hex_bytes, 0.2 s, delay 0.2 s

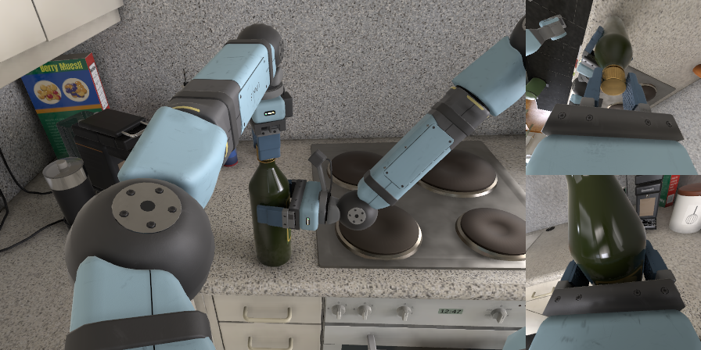R -19 461 584, -97 -1 24, 24 0 97, 77. L -16 334 583, 0 100 0, -22 0 98, 34. Camera 613, -4 56 83, 100 7 0

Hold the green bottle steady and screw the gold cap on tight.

8008008008008008004AA8048028027FD802C5BBCE
